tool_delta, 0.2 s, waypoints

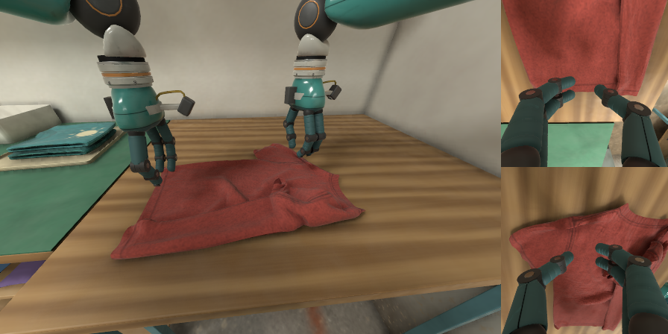R 116 187 360, 2 100 -6, 37 -6 -93, 32, tips 0 -25 146, 12 24 147, -12 24 146. L -171 186 259, 0 100 -5, 9 -5 -99, 28, tips 0 23 145, 12 -22 146, -12 -22 147. Base. Head -6 34. Camera 255, 0 57 82, 100 0 0

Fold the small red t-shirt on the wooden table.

R522496499503500499501t500500500i500499500m500500500 L520480497502500504500t500500500i500500500m500500500 B500500500
